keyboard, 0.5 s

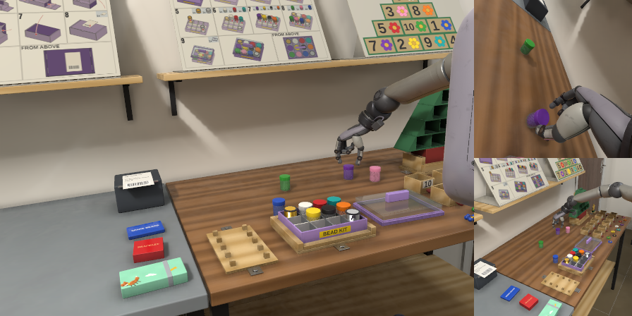R 307 310 1041, 0 100 0, -84 0 55, 24, tips 12 14 105, 13 65 106, 5 37 62, -9 34 55. Base. Camera 367, -2 26 97, 100 7 0

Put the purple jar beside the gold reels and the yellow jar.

> f9 w1
